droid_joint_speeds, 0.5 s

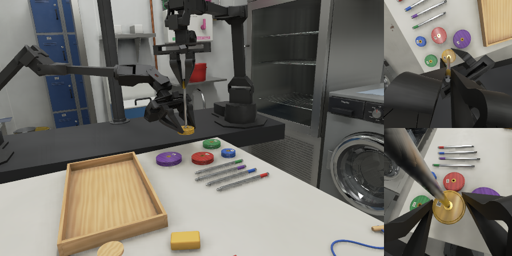R joints 77 50 47 -40 59 -117, 314 143 73, 63 30 -72, 46 -89 3, 47. L joints 53 9 80 -1 89 -158, 312 145 201, 4 -1 -100, -51 -86 -1, 7. Camera 1004 -85 294, -90 32 -29, 35 94 -5

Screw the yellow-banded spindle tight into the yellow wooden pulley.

[0.00, 0.00, 0.00, 0.00, 0.00, -0.01, 0.37, 0.00, 0.00, 0.01, 0.00, -0.01, -0.22, 0.65]
